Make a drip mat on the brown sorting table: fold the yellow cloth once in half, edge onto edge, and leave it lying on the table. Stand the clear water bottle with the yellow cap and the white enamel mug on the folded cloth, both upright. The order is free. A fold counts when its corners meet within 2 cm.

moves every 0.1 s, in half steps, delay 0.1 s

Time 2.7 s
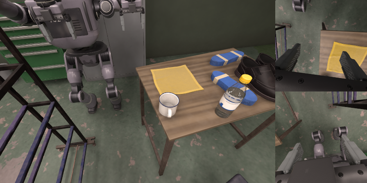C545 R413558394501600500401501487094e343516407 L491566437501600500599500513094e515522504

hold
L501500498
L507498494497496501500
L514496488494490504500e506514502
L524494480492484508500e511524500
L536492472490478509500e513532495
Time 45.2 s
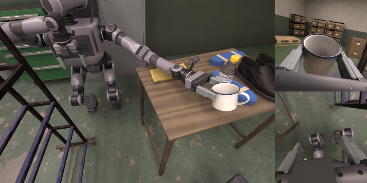C545 R413594394501600500401501487094e343553407 L576593337556486418417501444078e504606440

L486510537501520503500e544506574
L479504563503524503500e556498603
L475508578507526503500
L472506579507526503500
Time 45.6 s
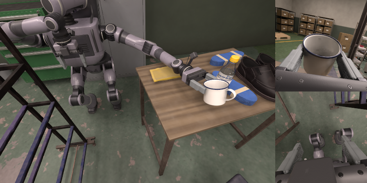C545 R413594394501600500401501487094e343553407 L571596350539491409408500460078e518606465

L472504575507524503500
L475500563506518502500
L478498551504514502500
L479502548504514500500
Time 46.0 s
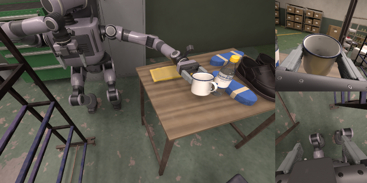C545 R413594394501600500401501487094e343553407 L565598364525497403403499475078e521605483

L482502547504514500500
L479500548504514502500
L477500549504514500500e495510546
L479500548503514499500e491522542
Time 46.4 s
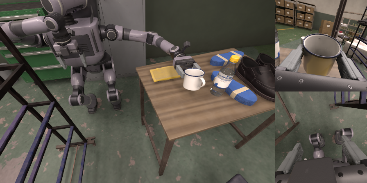C545 R413594394501600500401501487094e343553407 L559599374513502401401499487078e521604494

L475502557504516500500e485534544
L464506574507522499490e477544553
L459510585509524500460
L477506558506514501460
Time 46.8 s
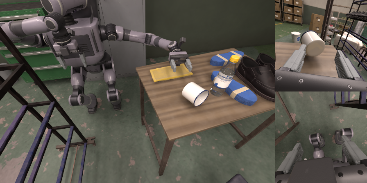C545 R413594394501600500401501487094e343553407 L550601389497508400400499503069e517612505

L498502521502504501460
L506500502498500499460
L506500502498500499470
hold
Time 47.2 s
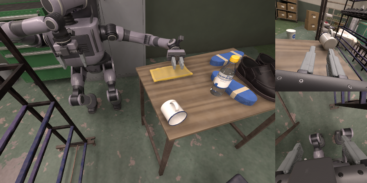C545 R413594394501600500401501487094e343553407 L549602391495508400400499505005e516613507

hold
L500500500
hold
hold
